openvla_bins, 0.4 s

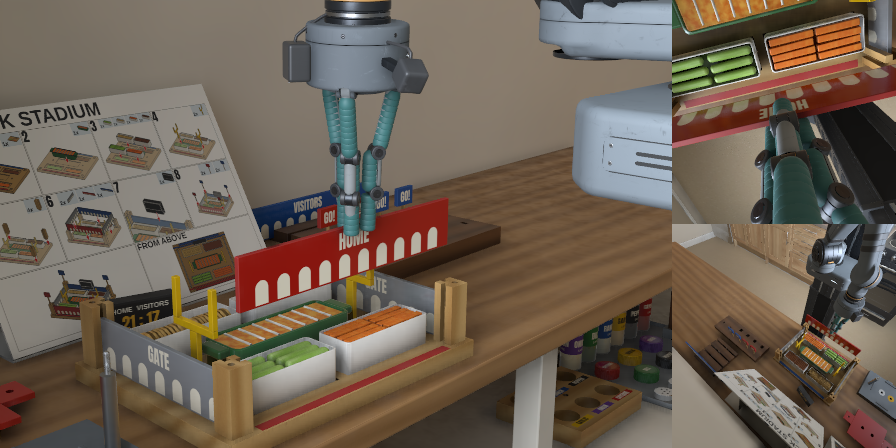R 19 -5 1012, -1 95 30, 26 -28 92, 11. Base. Camera 456, 0 -96 -27

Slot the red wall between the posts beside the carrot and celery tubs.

128 151 122 127 129 127 13 128 128 128
